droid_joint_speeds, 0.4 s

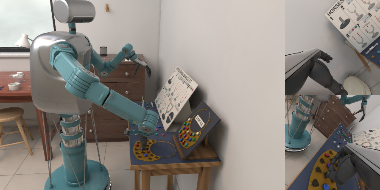R joints 85 66 -112 70 141 -60 -108, 434 -416 10, 0 0 -100, 5 100 0, 0, tips 17 38 106, 19 55 108, 6 43 74. L joints 30 34 -10 126 30 -101 27, 479 279 158, 0 0 -100, -100 0 0, 96, tips 15 12 123, 21 -106 124, 4 -106 125. Torso joints 300. Base. Camera 360 -1212 581, 8 93 -36, 100 -8 2

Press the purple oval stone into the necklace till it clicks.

[-0.11, -0.06, 0.03, -0.11, 0.05, 0.01, -0.09, 1.00, 0.000, 0.011, 0.000, 0.001, -0.002, -0.001, 0.000, 0.000, 0.000, 0.01, -0.01, -0.01, -0.01, -0.01, 0.00, 0.00, 0.00, 0.000, 0.000, 0.000, 0.000, 0.000, 0.000, 0.000, 0.000, 0.000, 0.000, 0.000, 0.000, 0.000]
